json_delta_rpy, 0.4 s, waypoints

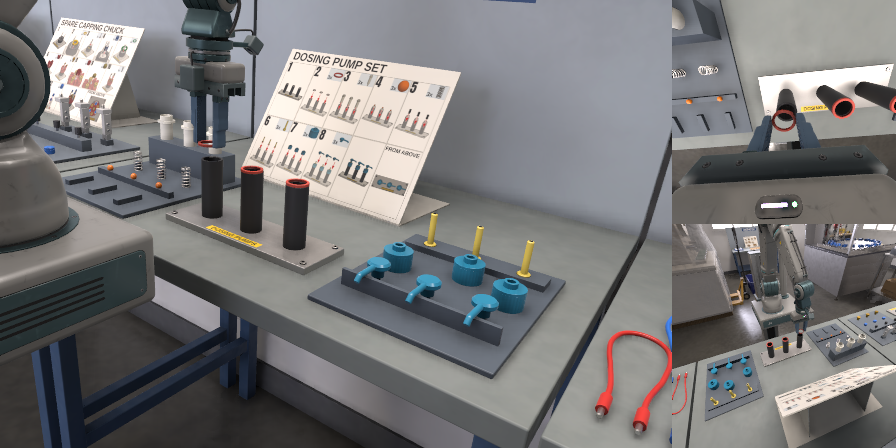R 412 43 137, 0 0 -100, -2 -100 0, 34. Base. Camera -199 -610 339, 78 51 -36, 57 -82 8

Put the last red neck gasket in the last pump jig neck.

{"arm": {"position": {"x": 0.6, "y": -4.4, "z": -6.0}, "rotation": {"roll": -0.3, "pitch": 0.0, "yaw": 0.4}, "grip": 0.30}, "base": {"forward": 0.4, "left": 0.0, "turn_left": 0.0}}
